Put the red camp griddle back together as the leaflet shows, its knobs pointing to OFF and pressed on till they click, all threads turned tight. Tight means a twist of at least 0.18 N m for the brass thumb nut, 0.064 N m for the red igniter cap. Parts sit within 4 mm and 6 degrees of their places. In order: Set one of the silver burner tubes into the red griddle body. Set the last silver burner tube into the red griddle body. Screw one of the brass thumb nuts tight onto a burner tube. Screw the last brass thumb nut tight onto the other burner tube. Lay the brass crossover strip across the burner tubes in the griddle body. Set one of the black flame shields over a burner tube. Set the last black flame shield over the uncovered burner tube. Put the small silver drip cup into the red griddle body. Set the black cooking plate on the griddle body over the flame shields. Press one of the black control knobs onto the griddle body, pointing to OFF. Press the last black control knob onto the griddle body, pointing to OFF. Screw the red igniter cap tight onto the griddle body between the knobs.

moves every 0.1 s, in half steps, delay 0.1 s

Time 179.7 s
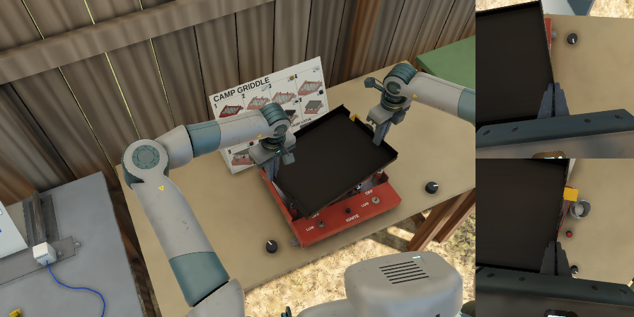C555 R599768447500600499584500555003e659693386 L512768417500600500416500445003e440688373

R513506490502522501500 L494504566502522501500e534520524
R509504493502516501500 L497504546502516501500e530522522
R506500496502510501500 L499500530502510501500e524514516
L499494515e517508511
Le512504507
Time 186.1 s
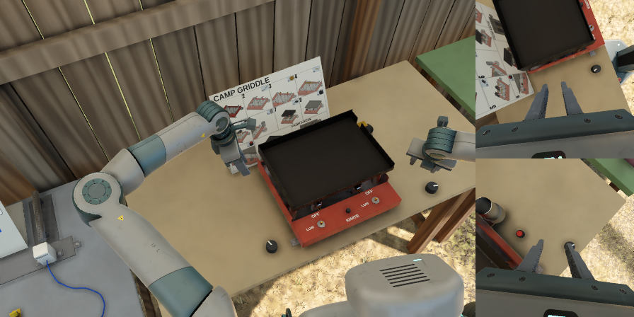C555 R638785433523591536584500445055e691700364 L491762420529595509527501404032e414691352

R557574475518556481500e468542539 L431498473514398480504
R537558482511538487500 L429502473515396482500
R522540487507522492500 L427502472519396484500
R512522492 L426506469520398486500e462520432
R504510495501504498503 L425510471521404491503e474518451
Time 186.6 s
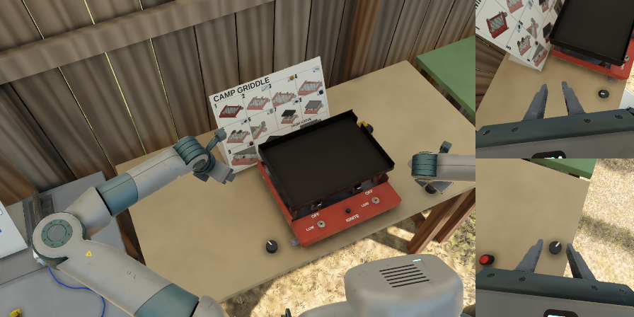C555 R649800428546582533557501418058e686709369 L475762414521588542588501453036e397696327

L431512473517418494500e483516468
L438514476514432497500e488520482
L452516479510454497500e491516486
R501498498 L466512483507472498500
L481508488504486500500
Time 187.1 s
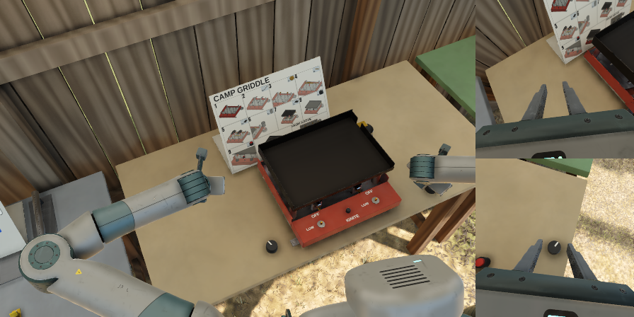C555 R649801428547582533556500417061e686709370 L463765410500583556600500500039e394699322

hold
hold
hold
hold
hold
